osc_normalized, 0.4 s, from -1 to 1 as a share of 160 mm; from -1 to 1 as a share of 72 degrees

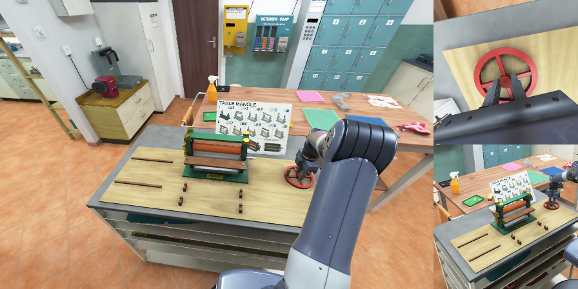R 576 -163 31, 0 0 -100, -99 -13 0, 27. Base. Camera 25 164 662, 75 10 -66, 14 -99 0

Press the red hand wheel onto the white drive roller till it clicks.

[0.002, 0.048, 0.123, 0.054, 0.006, -0.112, 0.70, 0.000, 0.000, 0.000]
